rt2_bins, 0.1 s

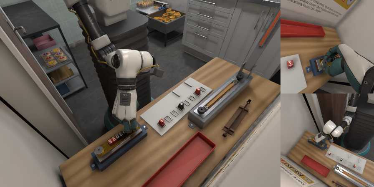R 518 -280 77, 0 1 -100, 69 -72 -1, 19, tips 15 29 124, 24 64 125, 6 62 125, -10 41 57, -22 42 51. Base. Camera 786 -418 551, -57 38 -73, 62 78 -8

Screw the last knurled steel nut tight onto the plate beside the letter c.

0 128 128 129 128 129 86 244 128 128 128 128 128 128 128 128 128 128 128 128 128 128 128 128 128 128
